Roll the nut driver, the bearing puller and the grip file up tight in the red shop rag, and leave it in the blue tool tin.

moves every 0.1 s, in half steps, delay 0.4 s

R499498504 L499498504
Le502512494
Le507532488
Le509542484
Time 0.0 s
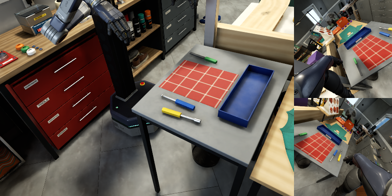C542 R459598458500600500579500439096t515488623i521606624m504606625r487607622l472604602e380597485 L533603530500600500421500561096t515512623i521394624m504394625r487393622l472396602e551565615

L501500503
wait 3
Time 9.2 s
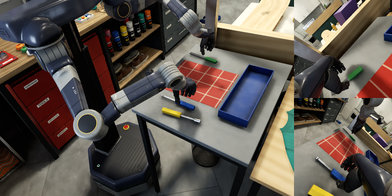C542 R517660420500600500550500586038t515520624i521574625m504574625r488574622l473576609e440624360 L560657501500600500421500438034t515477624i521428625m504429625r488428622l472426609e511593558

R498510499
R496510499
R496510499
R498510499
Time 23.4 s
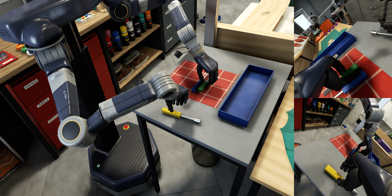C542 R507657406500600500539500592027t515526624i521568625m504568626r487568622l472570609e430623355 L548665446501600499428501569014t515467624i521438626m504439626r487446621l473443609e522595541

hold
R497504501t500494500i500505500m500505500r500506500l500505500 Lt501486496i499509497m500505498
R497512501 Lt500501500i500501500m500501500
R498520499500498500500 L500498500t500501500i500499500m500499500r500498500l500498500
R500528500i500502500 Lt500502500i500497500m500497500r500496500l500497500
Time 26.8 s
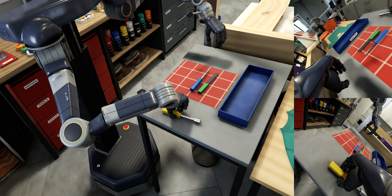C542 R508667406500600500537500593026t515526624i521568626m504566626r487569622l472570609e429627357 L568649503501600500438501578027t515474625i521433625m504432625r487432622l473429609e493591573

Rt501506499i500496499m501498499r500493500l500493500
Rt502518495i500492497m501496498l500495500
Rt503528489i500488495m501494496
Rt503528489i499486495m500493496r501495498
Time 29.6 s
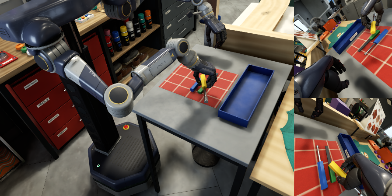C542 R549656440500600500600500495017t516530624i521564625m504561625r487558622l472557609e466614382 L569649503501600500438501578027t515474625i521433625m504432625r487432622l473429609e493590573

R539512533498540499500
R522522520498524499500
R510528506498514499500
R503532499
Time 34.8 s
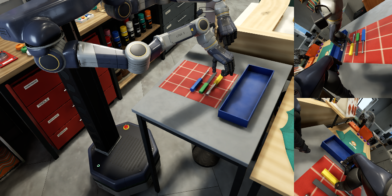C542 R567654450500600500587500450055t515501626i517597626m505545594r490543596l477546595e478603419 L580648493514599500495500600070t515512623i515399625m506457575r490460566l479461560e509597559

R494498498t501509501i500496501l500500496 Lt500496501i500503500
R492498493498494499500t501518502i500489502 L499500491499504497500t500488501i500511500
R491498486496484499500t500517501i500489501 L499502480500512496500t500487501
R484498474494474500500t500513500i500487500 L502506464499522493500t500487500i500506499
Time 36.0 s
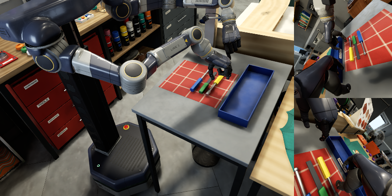C542 R560654438505599488600494497022t515522624i515575625m506544575r490540567l479539560e472609393 L583652474523597490533502594025t515482624i515426625m506457575r490460566l479461560e518602546

R473500459490456498500t501514497i501485497m500500498r500501498l500501498 L500514472500510496500t500499500i500503500m500499500r500500499l500500499
R474498462488456497500t500503500i500497500m500500501r499500500l501500500 L497516480t501489498i501509497m500500498r500500498l500500498
R474500462487456499500t501510498i501491498m500500499r500500499l501500499 L495518485t499502501i499494501m500500501r500500501l500500501
R475498460489456500500t499492502i499507502m500500502r500500501l500500501 L494518487
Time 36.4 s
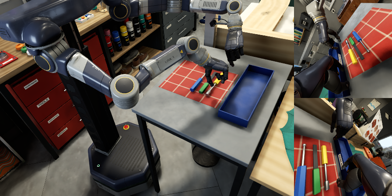C542 R556654430511598483596494527018t515524624i516570625m506543574r490540566l478539559e465611379 L585655465526595484550500587017t515477624i516433625m506457574r490460566l479461559e523603535

R476500462490458498500i499506501r500500501l500500501 L494518487
R484504470492466499500m500500501 L496518488
R491508479494476500500 L497518490
R501514492496486500500 L496518494
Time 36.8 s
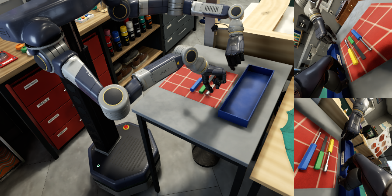C542 R551654421518596480581497558005t516532623i516562624m506543573r490540565l479539558e458612370 L585659461527595484551500586014t515474624i515433625m506457574r490460565l479461559e524605532

R508520501 L497518497
R510520506e510502513 L498518499
R509520506e510502513 L496516499
R509520504e508506512 L496510500
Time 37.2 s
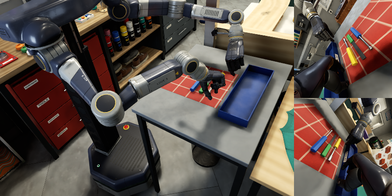C542 R550657416523595479568500573017t515524624i515569625m506543574r490540566l479539559e455613367 L584664459527595484551500586017t515476624i515431625m506457574r490460566l479461560e524607530

R507522503 L497506501
R506520502 L498502499
R502518501
R498520499
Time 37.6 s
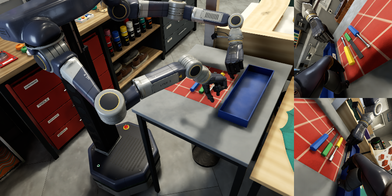C542 R553661417523595479568500573017t515524624i515569625m506543574r490540566l479539559e457614370 L584667459527595484551500586017t515476624i515431625m506457574r490460566l479461560e523609529

R498518499
R497512501
R497508501 Lt501500500
hold
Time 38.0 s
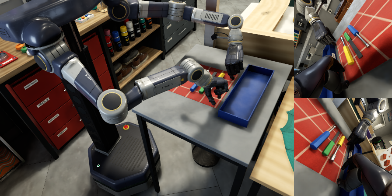C542 R554666418523595478568500573017t515524624i515569625m506543574r490540566l479539559e458616371 L585668459527595484551500586017t515476624i515431625m506457574r490460566l479461560e523609529

Rt501501500
Li499499501
R496502499i499501501
Rt501505500i500498501 Lt500496500i500503500
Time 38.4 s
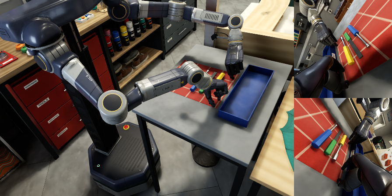C542 R554667418523595478568500573017t514524624i515569625m506543574r490540566l479539559e458617372 L585667459527595484551500586017t515476624i515431626m506457574r490460566l479461560e523609529

R499504502t501506500i500496500 L495502496i501506500
R503506503i500494500 L494504493t500496500i501507500
R502506505t500505500i500494500 L494504493t500496500i501506500
R502506505t500505500i500494500 L494504493t500496500i501507500
R503506503t501505500i501494500 L494504493500502500500t500496500i501507500
R503506503t501505500i501494500 L493504495t500496500i501506500e502496494
R502506505t501506500i501494500 L493504495t500496500i501507499
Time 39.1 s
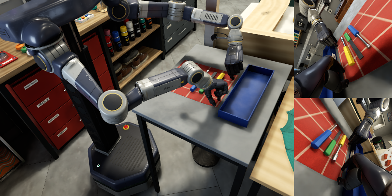C542 R555667419523595479568500573009t515529625i515563626m506543574r490540566l479539559e458617373 L584667458527595484551500586009t515471624i515437626m506457574r490460566l479461560e523610529

R502506505t500506500i501494500 L493504495t500496500i501506499
Rt500506500i501494500 L493504495t500496500i501506499
R497506501t501507500i501495499 Lt500496500
Rt501507499i501495498 Lt500495500i501504499
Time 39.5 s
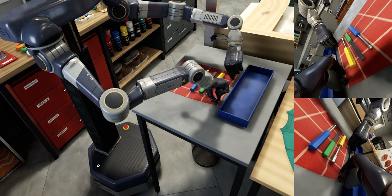C542 R556667420523595479568500573001t515534625i516557626m506543574r490540566l479539559e459617374 L583667456527595483551501586002t515467624i516444626m506457574r490460566l479461560e523609529

Rt501508499 Lt500495500
Ri500498499 Lt500494500i500503499
Rt502511496i501492498m500500498r500500498l500500499 Lt501493500
Rt503517493i502486495m500500497r500500497l501500497 Lt501492499
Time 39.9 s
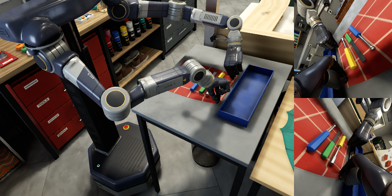C542 R556667420523595478568500573000t514540625i517550625m506543574r490540566l479539559e460617375 L583667456527595483551500586000t515463625i517450625m506457574r490460566l479461560e523609529

Rt504519492i503483493m500500497 Lt501492499
Rm500500497r500500497l501501497 Li500502500
Rt505521493i503483493m500500497r500500497 Lt502489497i501508498m500500499l500500499
Rm500500497l500500498 Lt503482494i503515495m500500497r500500497l501500497
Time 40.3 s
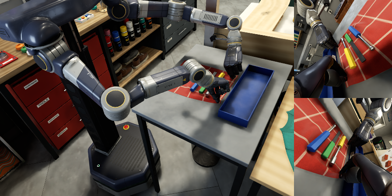C542 R556667421523595478568500573000t512541625i517550625m506543572r490540564l479539558e460617375 L583667456527595484551500586000t514460626i517449625m506457574r490460566l479461560e523609529

Ri503483492m500500497r500500497l500500498 L496504499t504477491i504520491
Rt506522492m500500497l500500498 Lm500500497r500500497l501499497
Ri503483492m501500497r500501497l500501498 Lt504479492m500500497r500500497l501500498
Rm501500497l500501498 Lm500500497l500500498
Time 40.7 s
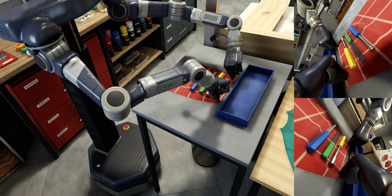C542 R557668421523595479568500573000t511542625i518548625m506543569r490540561l479540555e460617375 L583667456527595483551500586000t513458626i517448626m506456574r490460566l478461559e523609529

Rm500501498 Lt505484494i503514494m500500499
R496502499m500501498r500501499l500501499 L499502502t504500498i500498499m500500502r500500502l500500502
R496498500m500501499l500501499 L497500503t503512500i497484501m500500505r500499504l500500502
R496496500m500501499r499501499 L497498503t502514500i495482500m500500505
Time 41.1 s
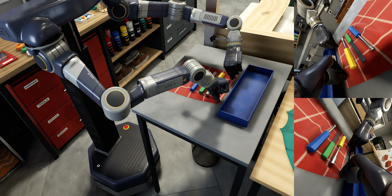C542 R556668421523595479568500573000t510542625i517548625m507543565r490540558l479540553e460617375 L582667456527595483551501586000t512457625i517449625m506456569r490460562l479460556e523609529

R496492500t507520493i503483492r499501499 L497492501t501516500i497483500r500500502l500500502
R494488500t506515495i502488495 L499488504i498490499r500500502
R494488500t506511497i501492497r500501499 L498488506i500497500l500500502
R496490500t506512496i502490496r500501500 L500490506i500501500
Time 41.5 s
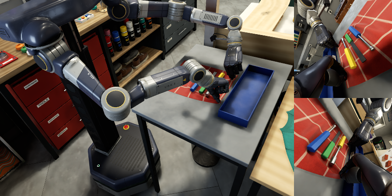C542 R556667421523595479568500573000t510543625i517549625m507545563r490542557l478542551e460617375 L583667456527595483551500586003t515466625i516438626m506457573r491460564l479461557e523609529

R496490500t505514496i502487495r500501500 L500490504
R496490500t505516495i502485494 L501492503
R496492500t505503499i500499500m500499502r500500501l501499501 L501494503
Rt505501499i499502500m500499506r500498504l501498504 L499494502
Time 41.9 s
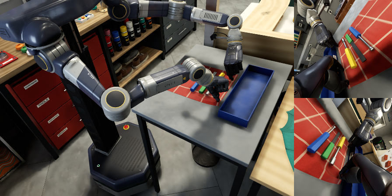C542 R556666421523595479568500573000t511542625i517550625m507545563r490542556l478542551e460616374 L583666457527595484551500586017t515475624i515429625m506456574r491460566l479461559e523608530

R498496499m500499508r500498506l501498506
Rm500499507r500498506l500499505
Rt503503499i499502500m500500505r500499505l500499504
Ri500503501
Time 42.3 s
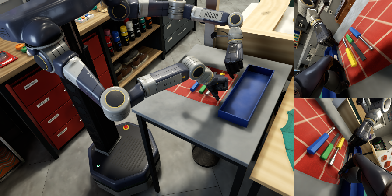C542 R555664421523595479568500573000t512542625i519549625m507545564r490543557l478541552e460615374 L584664458527595484551500586017t515476624i515430625m506456574r491460566l479461559e524608530

Rm500500502r500500502
Rl500500501
R496500500t503504499i500501500
Rt503505499i500499500
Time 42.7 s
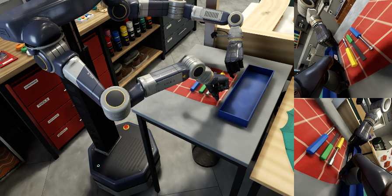C542 R556664421523595479568500573000t511539625i517549625m507544573r490540565l479539558e460615374 L584664458527595484551500586017t515476624i515430625m506456574r491460566l479461559e524608530

Rt503504499i500501500m500500499l501500500
Rt503503499m499500500
Rt503506498i500497499m500500498r500500499l501501499
Rm500500497r500500497l500500498
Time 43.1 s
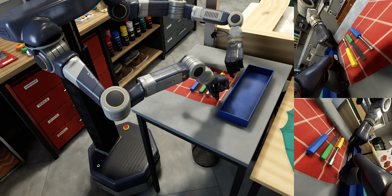C542 R556664421523595479568500573000t512540625i518549625m507543574r490540565l478539559e460615374 L584664458527595484551500586017t515476624i515430625m506456574r491460566l479461559e524608530

Rt503505499i501497499r500500498l500500498
Rt503498500i500504500m500500499
Rt502487500i498517502m500500503r500500502l500500501
Rt502482500i499516500l500500502
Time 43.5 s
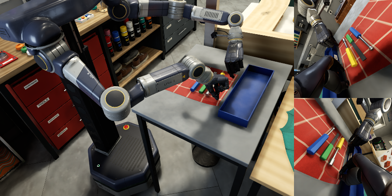C542 R555664421523595479568500573000t512541624i517551626m506544572r490540564l479539558e460615374 L584664458527595484551500586017t515476624i515430625m506456574r491460566l479461559e524608530

Ri498514500m500500503r500500502
Ri499507499
hold
Rt501500500i499501500
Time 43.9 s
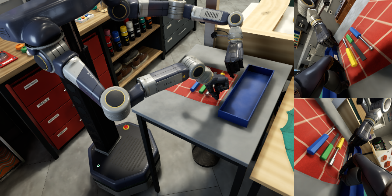C542 R556664421523595479568500573008t514531624i517564627m506543573r490540565l479539558e460615374 L584664458527595484551500586017t515476624i515430625m506456574r491460566l479461559e524608530

R496498499 L497498501
R497498497
R496500494 L497498501
R496500494 L497498501
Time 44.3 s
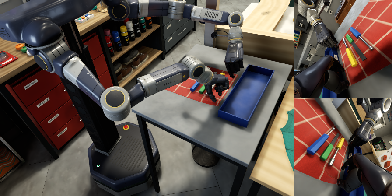C542 R556664421523595479568500573019t515523624i515570626m506543574r490540566l479539559e460615374 L584664458527595484551500586017t515476624i515430625m506456574r491460566l479461559e524608530

R495498496
R495498496 L497498501
R495498496 L499500502
R495500496
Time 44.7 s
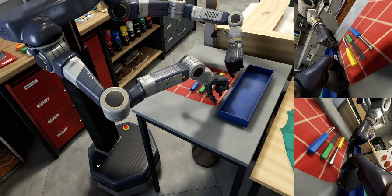C542 R555664420523595478568500573018t515524624i515570626m506543574r490540566l479539559e459616373 L584664458527595484551500586017t515476624i515430625m506456574r491460566l479461559e524608530

R495502496 L498500499
R495506496 L497504501
R497510497 L496510500
R497514497e502500501 L498512499
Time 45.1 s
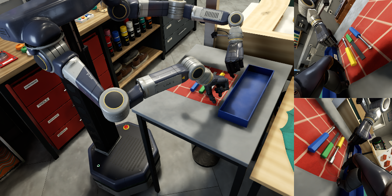C542 R555664419523595479568500573018t515524624i515570626m506543574r490540566l479539559e459616373 L584664459527595484551500586017t515476624i515430625m506456574r491460566l479461559e524608530

R498514499 L498512499
R498510499 L496508499
R496506500 L496504499
hold
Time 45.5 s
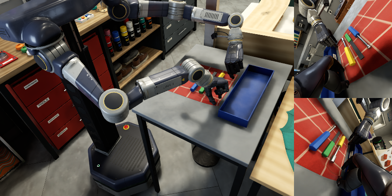C542 R555667419523595478568500573018t515524624i515570626m506543574r490540566l479539559e459616373 L584667459527595484551500586017t515476624i515430625m506456574r491460566l479461559e523609529

hold
R499508502502500501500t500501500i500497499 L495504496503500499500t501498500
R500508504504500500500t500504500i501493499 L494504493506500496500t501495500i500504500
R502508505503500499500i500494500 L494504493
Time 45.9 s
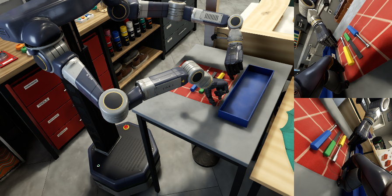C542 R555667419523595479568500573018t515524624i515570626m506543574r490540566l479539559e458617373 L584668459527595484551500586017t514476624i515430625m506457574r491460566l479461559e523609529

R505508504 L494506493t500495500i500502501
R504508506t502505500i500496500 L494506493t500496500i500503501
R503508508t502505500i500495500 L494506493t500496500i500502501e504494495
R503508508t502506500 L494506493t500496500i500503501
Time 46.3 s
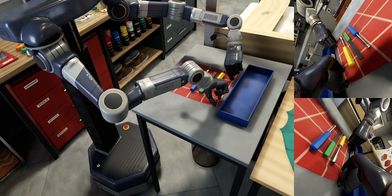C542 R555668420524595480568498573015t513524624i515564625m506543574r490540566l479539559e459617373 L584668458529595486551497586011t515472624i515435625m506457574r491460566l479461559e523609529

R502508505t502506500i500496500 L493506495t499496500i500503501
R502508505t502506500i500496501 L493506495t499496500i500503501
R500508506t502507500 L493506495t500495500i501504500
R499508504t502507500i500496500 Lt501494500i501504500
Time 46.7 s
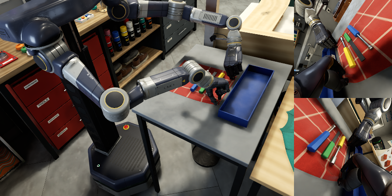C542 R557668421524595480569498573009t513527625i516558625m506543574r490540566l479539559e460617375 L583667456529595486551497586002t515467624i516442625m506457574r491460566l479461559e524608529

Rt502506500i501495499 Lt501494500i501504500
Rt502507500i501495499 Lt500494500i500504500
Rt502508500 Lt501491499i501505499
Rt502509499i500497499 Lt501492498i501504499
